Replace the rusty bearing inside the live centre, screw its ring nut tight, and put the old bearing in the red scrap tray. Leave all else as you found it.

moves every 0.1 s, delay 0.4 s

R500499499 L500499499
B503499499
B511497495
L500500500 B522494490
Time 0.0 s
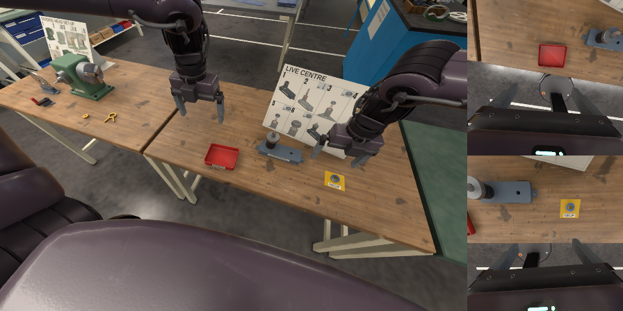C556 R580610316500600500596500473110e615519253 L478587341500600500596500474110e418504297

B531492486
B537491483
B539490482
B538490483
B532491486
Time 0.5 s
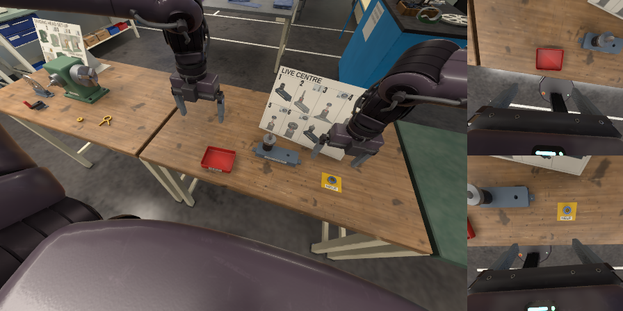C556 R581609317500600500596500473110e615519255 L479587342500600500596500474110e418504297

L498497494 B523494490
B512497494
hold
hold
hold
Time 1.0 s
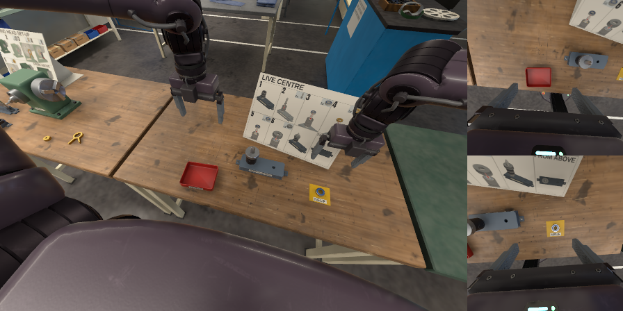C556 R580610315500600500596500473110e614518251 L478588340500600499596500474110e416504294

hold
R501502502
hold
hold
hold
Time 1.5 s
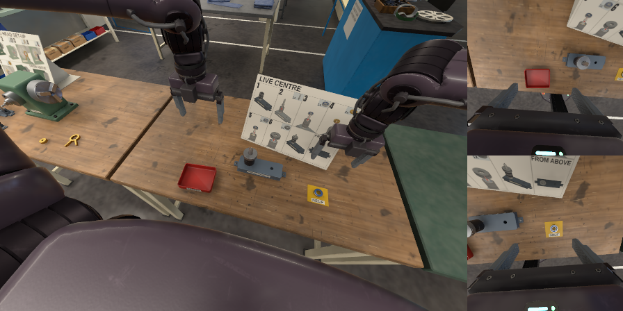C556 R581609316500600500596500473110e616519254 L478587341500600500596500474110e418504298

hold
hold
R488501504500501500470 L493507503
R474503509 L485515507
R461504514500502500500 L476523512
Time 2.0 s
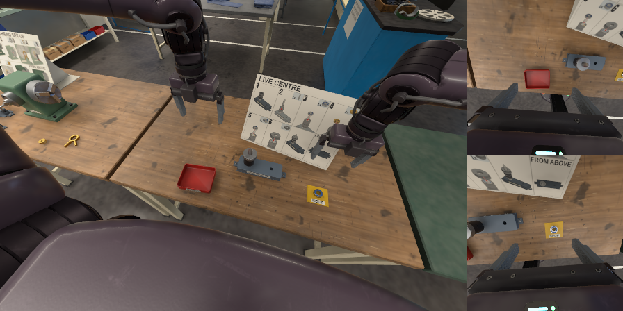C556 R580610316500600500596500473110e615519253 L478587341500600500596500474110e418504297

R452504517500504500500e471499534 L470528514
R448504518500504500500e466500535 L468530514e485522508
R447504518501504500500e465504534 L469531513e484525508
R449505517501504500500e464509533 L472529512e486525507
R450505518500504500500e468524534 L476524511e489521506
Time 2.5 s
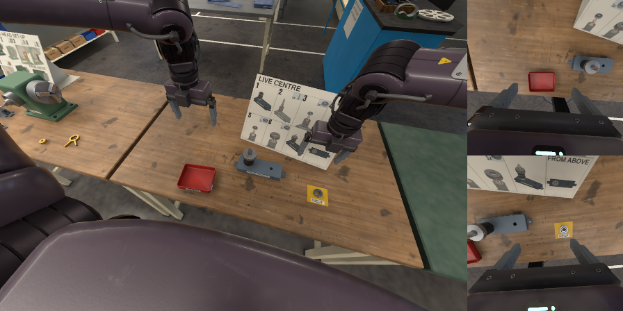C556 R567611321500600500596500471095e610519261 L471595345500600499596500474110e414507298

R451506518500504501500e469540535 L482518508
R452508517501505501500e467543531 L488512505
R456512515501504500500e463537525 L495505502
R463515512500503500500e462525518
R476517507e473520511
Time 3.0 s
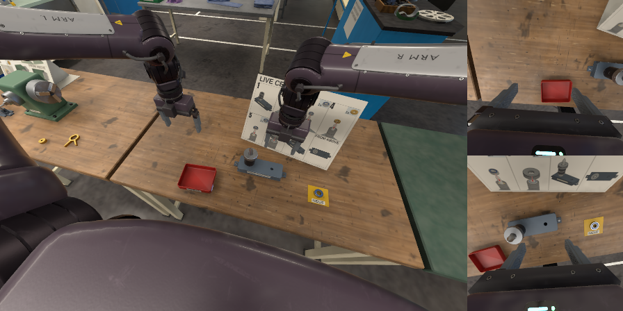C556 R539614332500600499593499463080e592524280 L456611352500600499596500474110e406520301

R490515502501501500500e489516505
R498510499
hold
R501500499
hold
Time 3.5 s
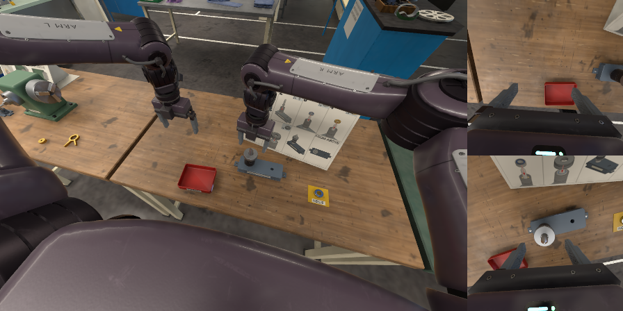C556 R519622339500600499590499457080e575541291 L453614353500600500596500474110e406521301

hold
hold
R501500498
hold
hold
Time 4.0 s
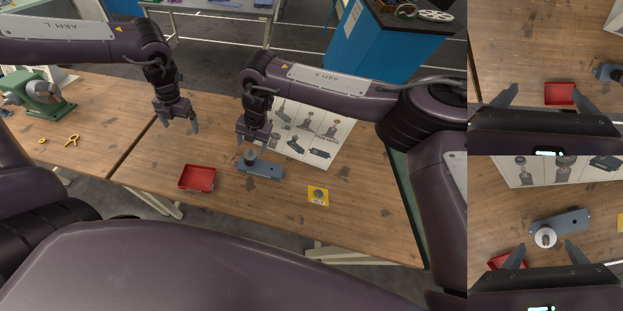C556 R519624339500600500590500457080e574543292 L453614354500600500596500474110e405521301

hold
R501499498 L501499498
R502499497 L501498497
hold
L501499498
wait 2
R501512499500498500500e496501501
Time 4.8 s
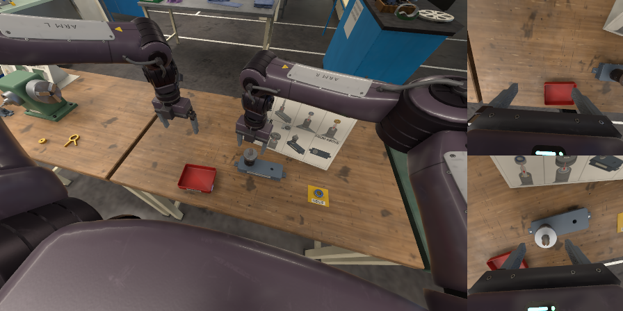C556 R519624339500600500590500457080e574543292 L454613353500600500596500474110e405521301

R502524499500496500500e495500501
R502525499500496500500e495501501
R502519499500497500500e496503501
R501510498
R500503498
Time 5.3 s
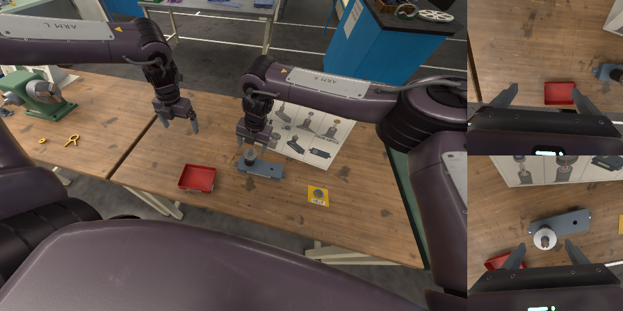C556 R519628339500600500591500459080e574543292 L454613353500600500596500474110e405521301

hold
R501499498501499500460
R501499498501499500460
R501499499500500501460
hold
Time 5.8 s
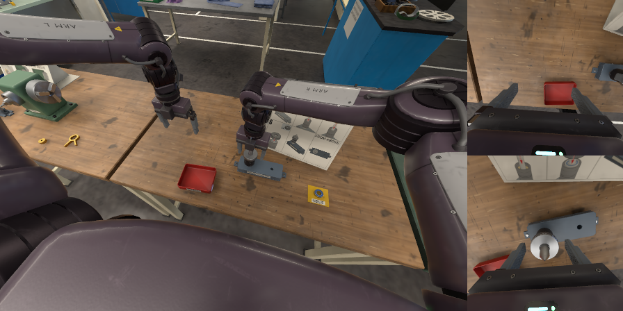C556 R520635339500600499593499462080e573544292 L454613353500600500596500474110e405521301

R501499498500500500460
R501499498500500500460
R502499498500497500490
R502499498500483499490
R501499497500466499490
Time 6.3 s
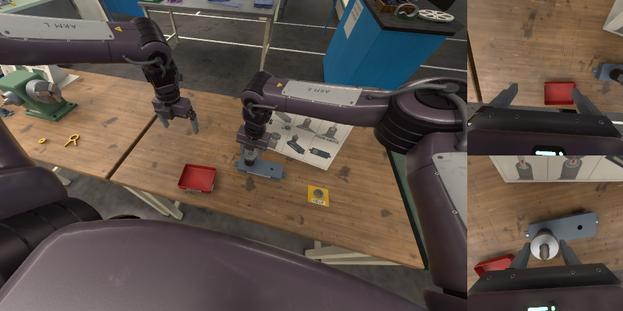C556 R519635339499600500593501463057e573544292 L454613353500600500596500474110e405521301

R501499497500454500500e494487499
R501499497500446500500
R502499497500444500500
R502499497500445500500e489485499
R502499497500446500500
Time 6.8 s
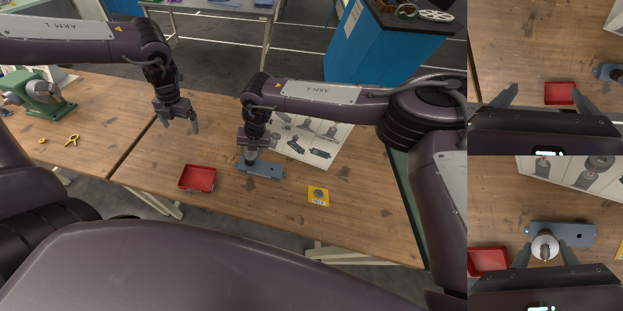C556 R520635339500600500600500496056e573542292 L454613353500600500596500474110e405521300

R502499497500446500500
R502499497500445500500e487486498
R502499497500445500500
R502499497500445499500
R502499497500446499500e493498500
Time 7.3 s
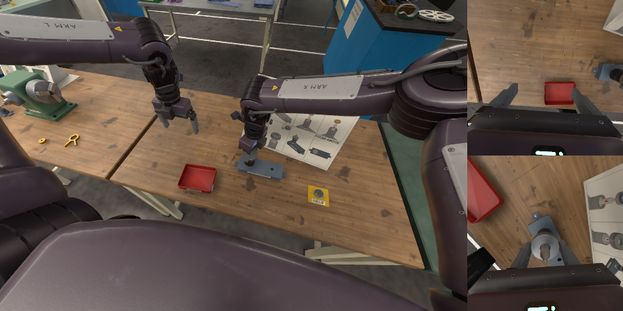C556 R520635339500600500554500584056e569534291 L454613353500600500596500474110e405521301

R502499498500446500500e498503501
R502499498500445500500e497502501
R502499498500445500500e497501501
R502499498500446500500e497501501
R502499498500446500500e498503501
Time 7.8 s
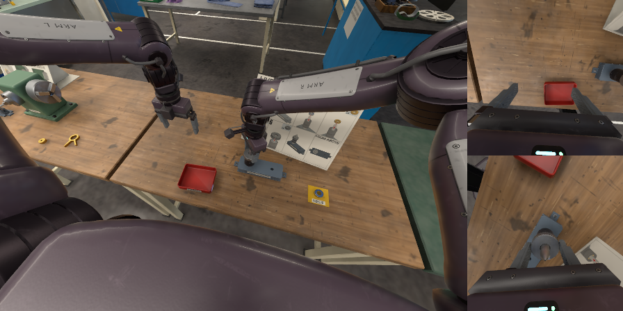C556 R520635339500600500455500589056e565527289 L454613353500600500596500474110e405521301

R502499498500446500500e498503501
R502499498500446500500e497502501
R502499498500446500500e497501501
R502499498500446500500e498500500
R502499498500446500500e499503501
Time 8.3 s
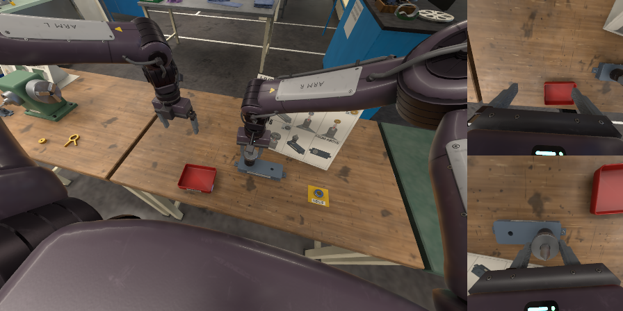C556 R520635339500600500400500505056e565527289 L454613353500600500596500474110e405521301

R502499498500446500500e498502501
R501499498500446500500e497500500
R501499498500446500500e498501500
R501499498500446500500e499501500
R501499498500446500500e499502501
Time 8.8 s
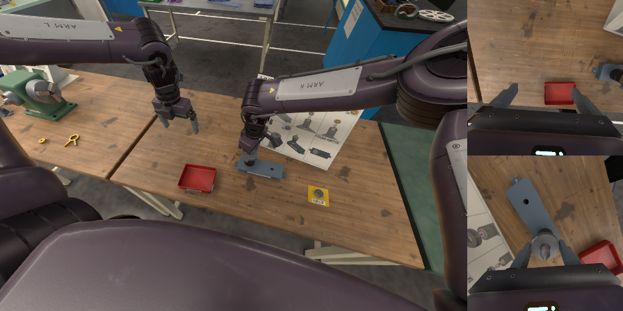C556 R520635339500600500445500416056e565527289 L454613353500600500596500474110e405521301

R501499497500446500500e497500500
R501499497500447500500
R501499497500447500500
R501499497500451500500
R501499497500459500500e479485494
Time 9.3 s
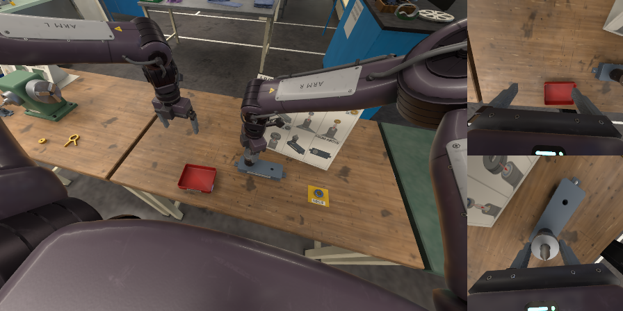C556 R520635339500600500544500410056e565527289 L454613353500600500596500474110e405521301

R502499497500476500500
R502499497500492500500e490496498
hold
hold
R502499497500500500512
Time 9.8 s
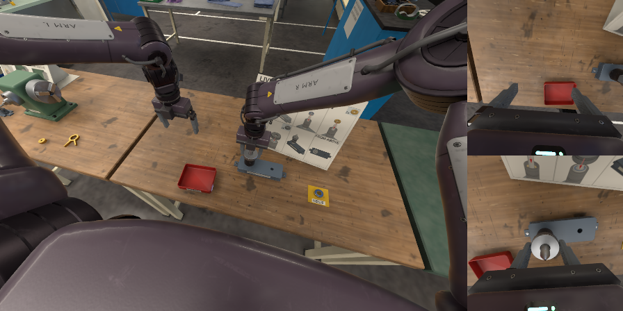C556 R520635339500600500597500477056e558520287 L454613353500600500596500474110e405521301

hold
hold
hold
hold
hold
R500500499500503500500
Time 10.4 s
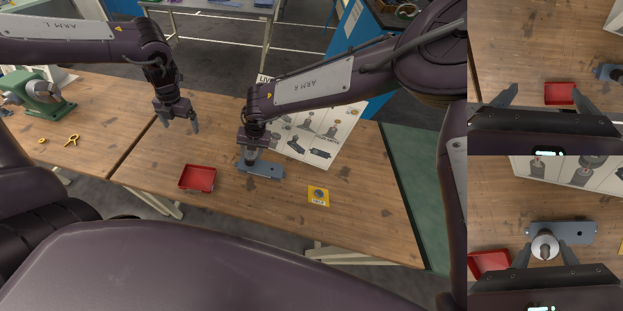C556 R520635339500600500598500480056e556518285 L454613353500600500596500474110e406521300

R500500499500518500500
R500499499500535500500
R500499499500546500500
R501499499500551500500e518522509
R501500498500553500500
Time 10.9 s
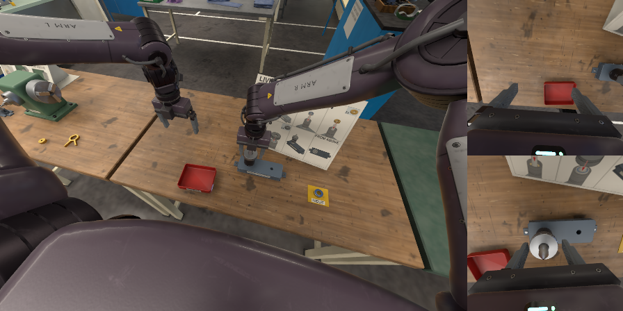C556 R520635339500600500597500474068e556518286 L454613353500600500596500474110e405521301

R501500499500554500500
R500499499501554500500
R500499498501554500500
R500499498500553500500
R501499499500553500500
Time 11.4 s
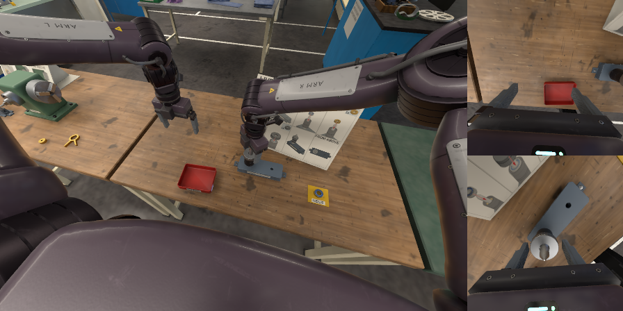C556 R520635339500600500537500407068e564526289 L454613353500600500596500474110e405521301

R501500499500553500500e502513503
R501500498500554500500
R501499498500554500500
R501499499501553500500e502513502
R501500499500553500500e500507501
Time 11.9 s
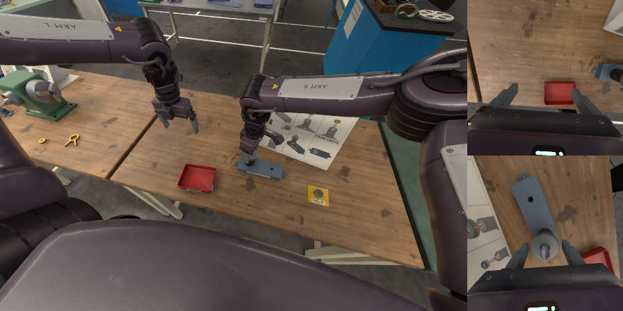C556 R520635339500600500439500421068e570535291 L454613353500600500596500474110e405521301

R501500498500554500500e496502501
R500499498500554499500e494499501
R500499498500553500500e496500501
R501499499500554500500e497502501
R501499499500554500500e496502501
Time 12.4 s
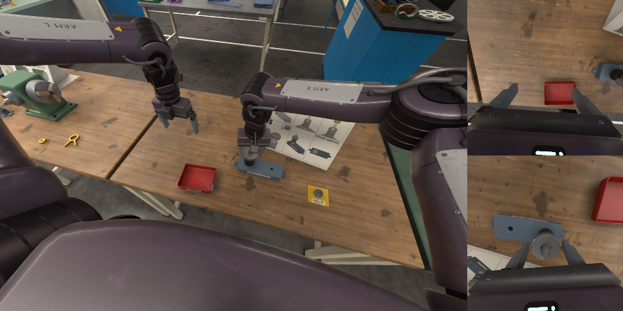C556 R520635339500600500401500512068e572541292 L454613353500600500596500474110e405521301

R501499498500553500500e497503501
R501499498500554500500e497502501
R501499498500554500500e498498500
R500499499501554500500e496501501
R500500499500554500500e496502501
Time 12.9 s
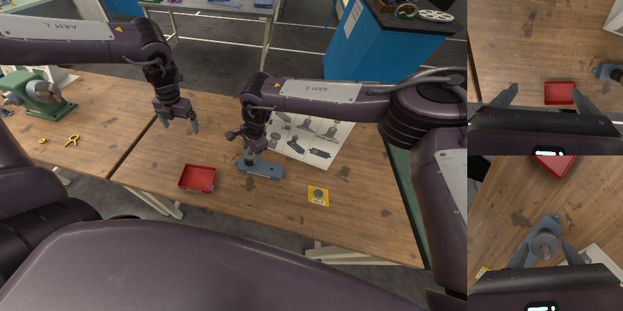C556 R519635339500600500460500592068e572541292 L454613353500600500596500474110e405521301

R501500498500553500500e497502501
R501499498500553500500e497502501
R501499498500554500500e497503501
R501499499500554500500e497503501
R501499499500553500500
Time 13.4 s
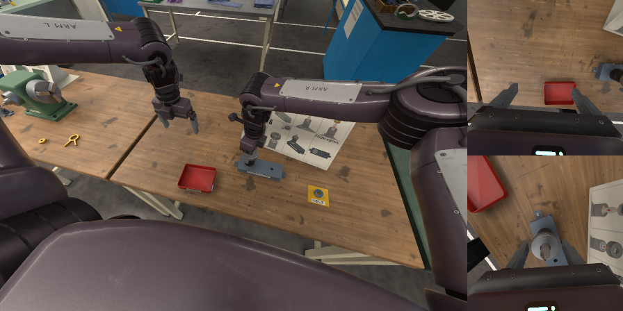C556 R519635339500600500559500581068e572541292 L454613353500600500596500474110e405521301

R500499499500549500500
R501500498500541500500
R501500498500524500500
hold
hold
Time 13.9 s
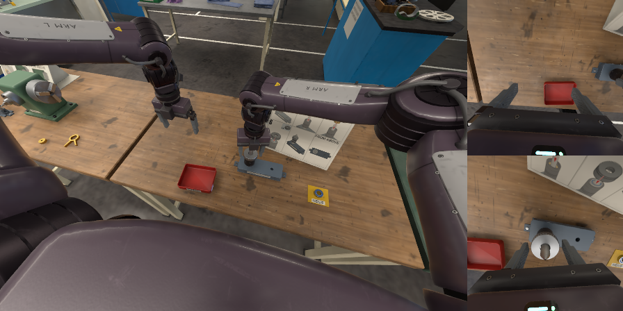C556 R519635339500600499600500492068e572542292 L454613353500600500596500474110e405521301

R500499498501500500460
R501499498501500500460
R501499499500499500460
R501499499500499500460e497496500
R501499499500500500490
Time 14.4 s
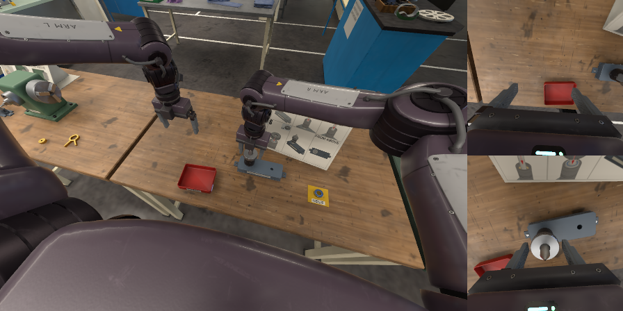C556 R519635339500600499593500462068e573546292 L454613353500600500596500474110e405521301

R501499499500500500490
R501499499500497500490
R501499499500482500500
R501499499500466500500
R501499499500455500500
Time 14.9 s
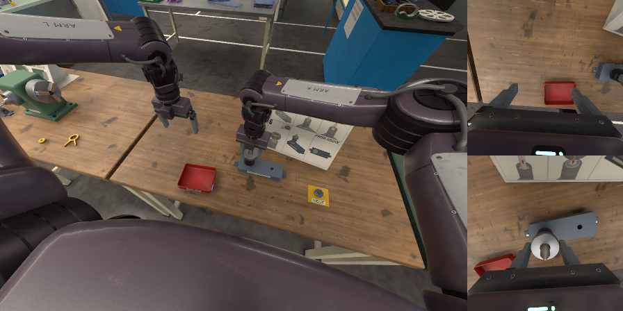C556 R519635339500600500593500463057e573544292 L454613353500600500596500474110e405521301

R501499499500448500500e494486499
R501499499500446500500
R501499499500447500500
R501499499500447501500e492485498
R501499499500446501500
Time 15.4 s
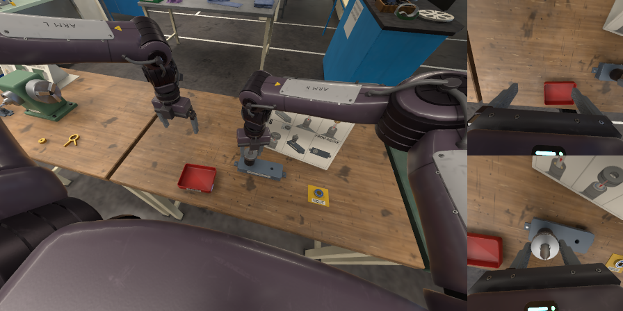C556 R519635339500600499598500518057e572542292 L454613353500600500596500474110e405521301

R501499498500446500500
R501499498500446500500
R501499498500446500500e487485497
R501499498500446500500
R501499498500447500500e495498500
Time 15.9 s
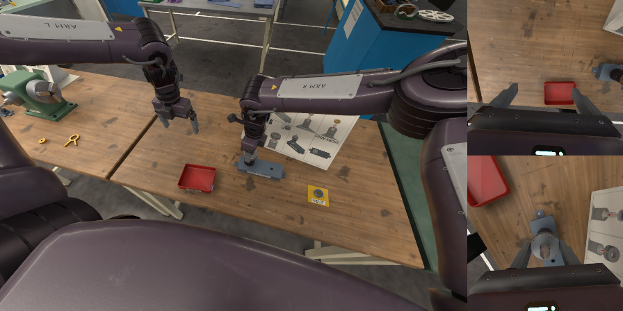C556 R520635339500600500534500594057e569533291 L454613353500600500596500474110e405521301

R501499498500446500500e499504501
R501499498500446500500e497502501
R501499498500447500500e497502501
R501499498500447500500e498502501
R501499498500446500500e499503501
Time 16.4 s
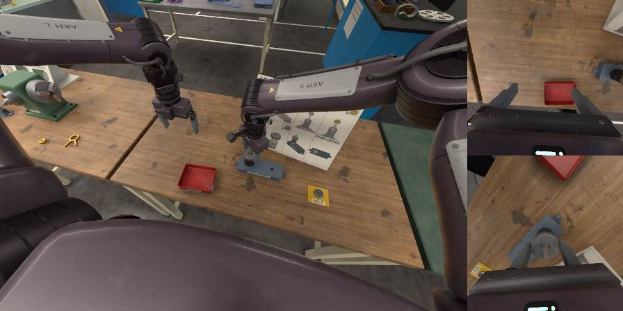C556 R520635339500600500437500577057e565527289 L454614353500600500596500474110e405521301

R501499498500446500500e498502501
R501499498500446500500e497501501
R501499498500446500500e497502501
R501499498500446500500e499504501
R501499498500446500500e498503501
